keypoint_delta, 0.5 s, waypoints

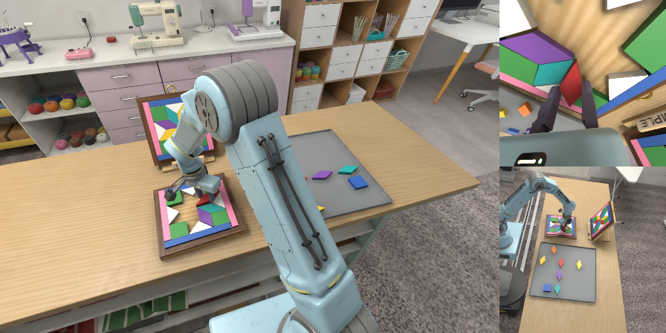R -153 594 469, 10 99 -5, -90 12 42, 33. Base. Head -17 45. Camera 1506, 0 71 71, 100 0 0

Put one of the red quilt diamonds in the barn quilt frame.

R502508500491500504508498496 B500500500
